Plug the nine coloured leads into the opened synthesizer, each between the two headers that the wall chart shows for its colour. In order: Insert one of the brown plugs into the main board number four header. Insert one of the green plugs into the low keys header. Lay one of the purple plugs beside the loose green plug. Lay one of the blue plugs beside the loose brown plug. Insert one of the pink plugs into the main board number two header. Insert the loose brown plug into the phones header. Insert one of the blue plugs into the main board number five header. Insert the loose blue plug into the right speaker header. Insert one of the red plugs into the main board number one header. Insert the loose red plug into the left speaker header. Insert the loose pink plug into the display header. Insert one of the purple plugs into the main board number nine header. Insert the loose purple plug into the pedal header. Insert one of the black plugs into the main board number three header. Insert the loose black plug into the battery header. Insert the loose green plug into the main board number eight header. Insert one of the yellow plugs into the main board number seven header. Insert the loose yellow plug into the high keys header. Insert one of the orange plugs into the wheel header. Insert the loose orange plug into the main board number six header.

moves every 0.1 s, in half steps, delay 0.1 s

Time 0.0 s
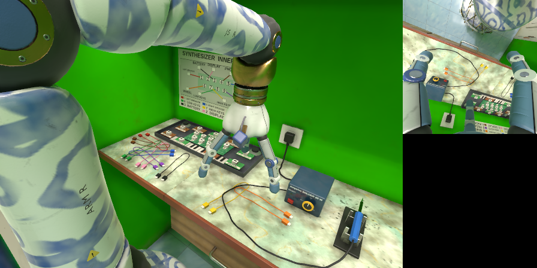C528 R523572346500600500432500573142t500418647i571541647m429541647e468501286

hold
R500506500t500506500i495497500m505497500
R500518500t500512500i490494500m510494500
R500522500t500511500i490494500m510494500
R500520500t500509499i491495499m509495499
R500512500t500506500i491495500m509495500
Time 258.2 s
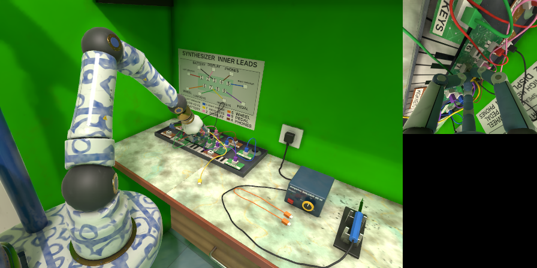C528 R504624475538580547550440563003t500496642i512502645m488502645e438521401

R500512500
R502512501
R501510503t500504498
hold
hold
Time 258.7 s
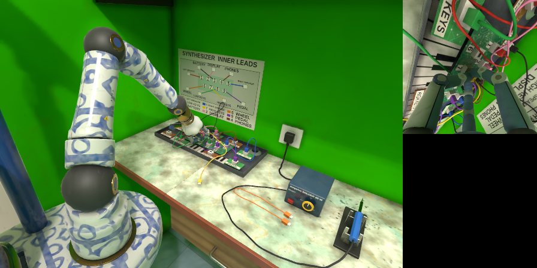C528 R504625475538580547550440562003t500497641i512502645m488503645e440521400

R501514503t500507496i477491485m522491486
R501518503i476491485m523491486
Rt500507496m523491485
hold
R503510503
hold
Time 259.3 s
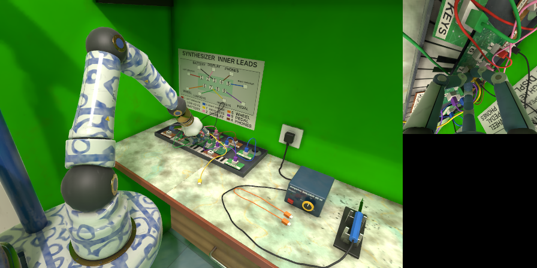C528 R504627475538580547550440562002t500497641i512502645m488503645e441521400

hold
R502504501i476490485m523491486
R500500500500500500500t500502499i482494490m517494491
R500500500t500491503i495501497m504501498
Rt500484505i505506501m495506501
Rt500483505i506507501m494507501
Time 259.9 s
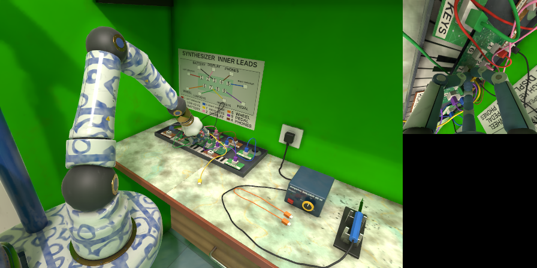C528 R504626474538580547550439562007t500493642i513503645m487503645e441521400

Rt500486505i505508502m494508502
Rt500495502i503505501m495506502
R500498500i500502500m496505501
R492490493
R484480485m497502501
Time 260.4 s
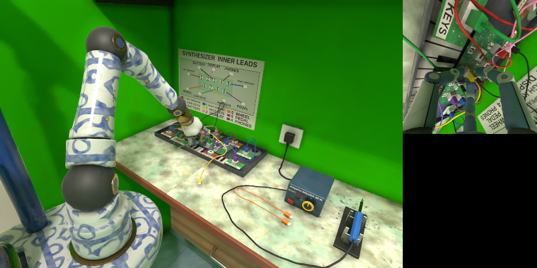C528 R503626474538580547550440562026t500479647i518511647m482512647e441521400

R472470485t500501500i500499500m499499501
R462466492m501497500
R473456498494498500500m502497499
R491446501487496501500m502498499e420522508
R502430494476494506500e438522510
